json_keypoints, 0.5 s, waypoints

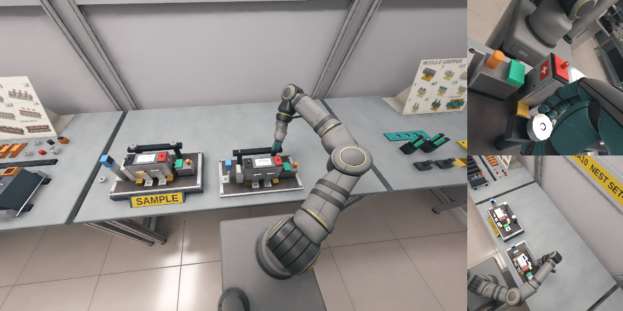R 435 -79 115, 1 1 -100, -86 50 0, 38, tips 12 14 105, 18 65 106, 3 65 105. Base. Head -6 53. Camera 14 151 633, 60 -6 -80, -10 -100 0
{"arm": {"points": [433.1, -80.7, 234.7, 459.9, -94.1, 114.9, 409.3, -64.7, 114.6], "thumb": [12.2, 13.7, 104.5], "index": [17.6, 65.1, 105.5], "middle": [3.4, 64.6, 105.2]}, "base": [0.0, 0.0, 0.000], "head": [-0.099, 0.920]}

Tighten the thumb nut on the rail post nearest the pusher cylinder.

{"arm": {"points": [433.2, -80.6, 235.3, 452.9, -89.9, 115.4, 416.0, -68.5, 115.2], "thumb": [12.3, 21.9, 104.6], "index": [17.6, 54.5, 105.6], "middle": [3.4, 56.0, 105.2]}}
